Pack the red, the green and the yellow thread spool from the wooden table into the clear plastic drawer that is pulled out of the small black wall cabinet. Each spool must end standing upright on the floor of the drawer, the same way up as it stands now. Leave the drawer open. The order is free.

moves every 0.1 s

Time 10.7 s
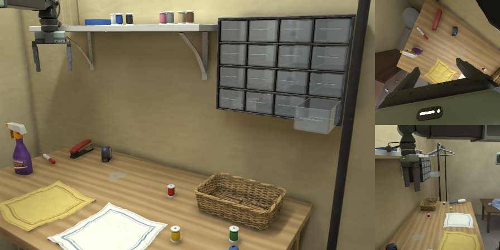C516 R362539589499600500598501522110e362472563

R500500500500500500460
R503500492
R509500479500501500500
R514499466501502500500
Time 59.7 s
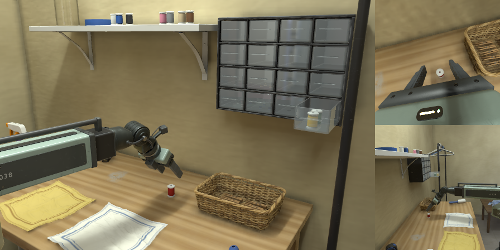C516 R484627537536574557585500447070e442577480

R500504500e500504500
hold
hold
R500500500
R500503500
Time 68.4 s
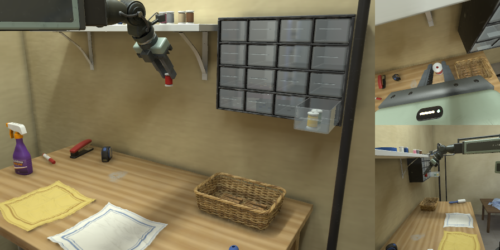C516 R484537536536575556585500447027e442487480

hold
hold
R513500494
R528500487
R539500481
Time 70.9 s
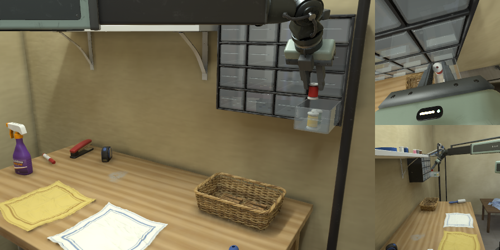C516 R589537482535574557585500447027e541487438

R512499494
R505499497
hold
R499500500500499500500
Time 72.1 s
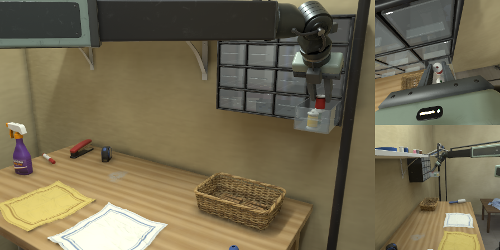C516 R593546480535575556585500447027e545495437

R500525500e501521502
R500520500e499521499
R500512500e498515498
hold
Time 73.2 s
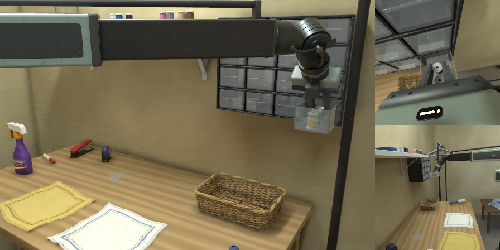C516 R593553480535574557585500447027e545504437

hold
hold
hold
hold
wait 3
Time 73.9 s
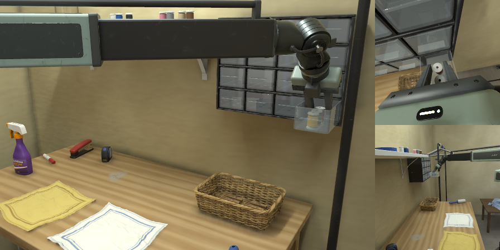C516 R593553480535574557585500447035e545504437

R500498500
R500491500e499491500
R499482500e499483500
R499478500e499478500
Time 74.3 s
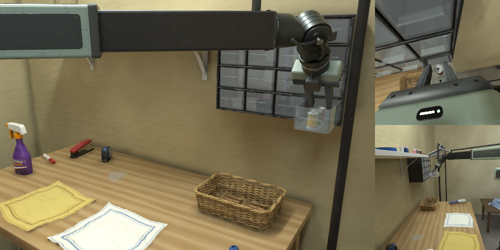C516 R593548480535574557585500447035e544500437

R500479500e500479500
R500485500e500485500
R500493500
hold
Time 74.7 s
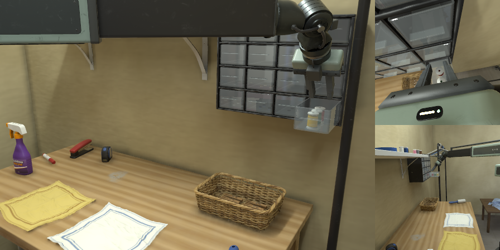C516 R593543480535574557585500447035e544493436

hold
hold
R498500499
R490500490
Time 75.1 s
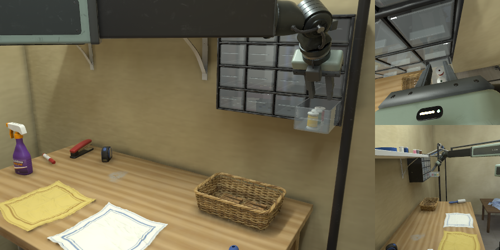C516 R592543480535574557585500447035e544493436

R479499478500500500535
R469499469
R463500464
R461500464
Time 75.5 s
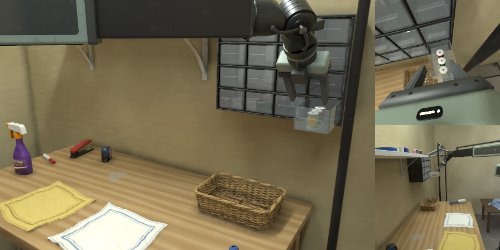C516 R578543465536574557585500447070e531493425

R461500466
R465500471
R472501477
R481501485
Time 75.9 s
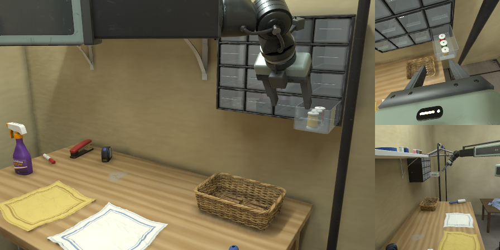C516 R564543453536574557585500447070e516493413

R489500492
R495500497
hold
hold
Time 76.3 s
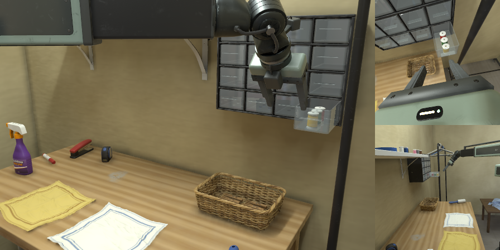C516 R562543452536574557585500447070e513493411

R500500500
hold
hold
hold
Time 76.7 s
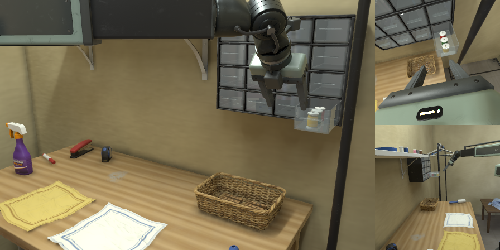C516 R562543452536574557585500447070e513493411

hold
hold
hold
hold
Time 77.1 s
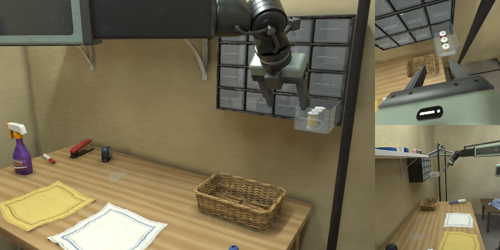C516 R562543452536574557585500447070e513493411

done
